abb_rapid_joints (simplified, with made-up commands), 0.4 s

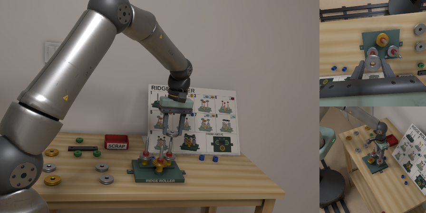R joints 5 30 3 89 -2 62 -48, 594 -29 994, 0 0 -100, -72 69 0, 45. Torso joints 494. Base. Camera -213 -494 1319, 81 53 -25, 57 -81 12
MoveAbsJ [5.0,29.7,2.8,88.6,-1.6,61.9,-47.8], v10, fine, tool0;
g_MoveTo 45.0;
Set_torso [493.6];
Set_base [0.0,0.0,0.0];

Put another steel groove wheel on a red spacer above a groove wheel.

MoveAbsJ [5.0,30.1,2.8,88.9,-1.6,61.1,-47.8], v10, fine, tool0;
g_MoveTo 33.9;
Set_base [0.1,0.0,0.0];
